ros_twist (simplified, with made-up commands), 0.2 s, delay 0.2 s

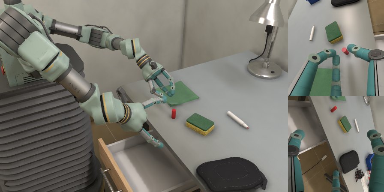R 304 -541 919, 71 24 -66, 56 -75 33, 142, tips 0 -82 147, 71 41 147, -71 41 147. L 500 -343 851, 31 -76 -58, -92 -38 0, 20, tips 0 37 147, 7 -4 147, -7 -4 147. Camera -70 -1231 1576, 37 73 -58, 89 -46 0

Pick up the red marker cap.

right_twist: {linear: {x: 0.000, y: 0.000, z: 0.000}, angular: {x: 0.00, y: 0.00, z: 0.00}}
right_gripper: {position: 0.142}
right_thumb: {thumb_x: 0.000, thumb_y: 0.000, thumb_z: 0.000}
right_index: {index_x: 0.000, index_y: 0.000, index_z: 0.000}
right_middle: {middle_x: 0.000, middle_y: 0.000, middle_z: 0.000}
left_twist: {linear: {x: -0.004, y: -0.001, z: 0.001}, angular: {x: 0.00, y: 0.00, z: 0.00}}
left_gripper: {position: 0.019}
left_thumb: {thumb_x: 0.000, thumb_y: 0.000, thumb_z: 0.000}
left_index: {index_x: 0.000, index_y: 0.000, index_z: 0.000}
left_middle: {middle_x: 0.000, middle_y: 0.000, middle_z: 0.000}
